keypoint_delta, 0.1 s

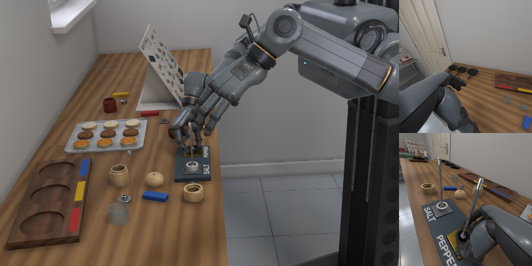R -67 727 1525, 28 91 -31, -83 7 -55, 18, tips 17 21 123, 25 68 125, 6 45 64, -14 43 57. L 14 404 1021, -29 89 35, 70 -5 71, 96, tips 17 13 122, 29 -106 123, 6 -107 125, -18 -107 121. Base. Camera 1610, -2 41 91, 100 6 0

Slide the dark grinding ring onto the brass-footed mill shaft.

R500503501496500497504500502i500501500m500500500r500500500 L500500500t500500500r500500500
